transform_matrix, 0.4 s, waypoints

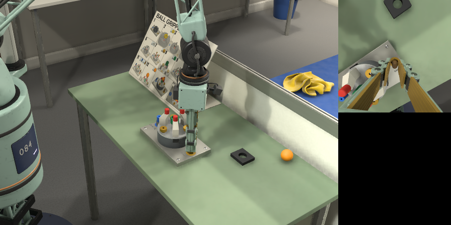R 619 206 819, 0 0 -100, 15 -99 0, 23. Base. Camera 865 -923 1693, -23 80 -55, 96 28 1
matrix: 0.988 0.152 0.003 0.619 0.152 -0.988 0.002 0.206 0.003 -0.002 -1.000 0.819; gripper: 0.023
base: 0.000 0.000 0.000

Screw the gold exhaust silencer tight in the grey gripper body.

matrix: 0.675 0.738 0.002 0.619 0.738 -0.675 0.004 0.206 0.004 -0.001 -1.000 0.819
